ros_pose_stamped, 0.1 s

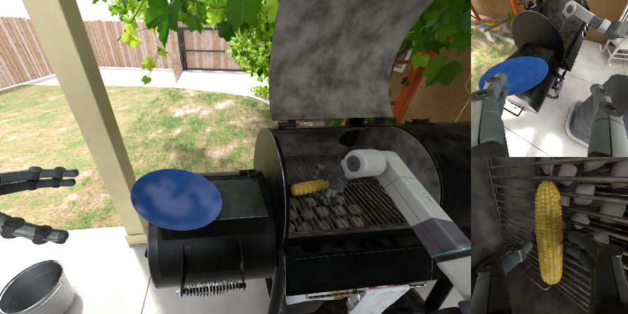R 704 -391 958, 57 11 -81, -80 -15 -58, 55, tips 0 -36 145, 12 36 147, -12 36 147. L 420 260 1209, 35 -77 -52, -92 -40 -3, 126, tips 0 75 145, 12 -74 147, -12 -74 147. Camera 148 -8 1461, 84 -9 -54, -10 -100 1
right_pose: {position: {x: 0.7040, y: -0.3915, z: 0.9580}, orientation: {x: -0.734, y: 0.607, z: -0.192, w: 0.236}}
right_gripper: {position: 0.0547}
right_thumb: {thumb_x: 0.0000, thumb_y: -0.0358, thumb_z: 0.1451}
right_index: {index_x: 0.0115, index_y: 0.0360, index_z: 0.1465}
right_middle: {middle_x: -0.0115, middle_y: 0.0360, middle_z: 0.1465}
left_pose: {position: {x: 0.4198, y: 0.2600, z: 1.2091}, orientation: {x: 0.726, y: -0.484, z: 0.414, w: 0.257}}
left_gripper: {position: 0.1261}
left_thumb: {thumb_x: 0.0000, thumb_y: 0.0752, thumb_z: 0.1454}
left_index: {index_x: 0.0115, index_y: -0.0741, index_z: 0.1465}
left_middle: {middle_x: -0.0115, middle_y: -0.0741, middle_z: 0.1465}

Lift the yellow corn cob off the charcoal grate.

right_pose: {position: {x: 0.7113, y: -0.3888, z: 0.9475}, orientation: {x: -0.734, y: 0.608, z: -0.191, w: 0.234}}
right_gripper: {position: 0.0428}
right_thumb: {thumb_x: 0.0000, thumb_y: -0.0258, thumb_z: 0.1441}
right_index: {index_x: 0.0115, index_y: 0.0280, index_z: 0.1455}
right_middle: {middle_x: -0.0115, middle_y: 0.0280, middle_z: 0.1455}
left_pose: {position: {x: 0.4187, y: 0.2598, z: 1.2095}, orientation: {x: 0.726, y: -0.485, z: 0.415, w: 0.257}}
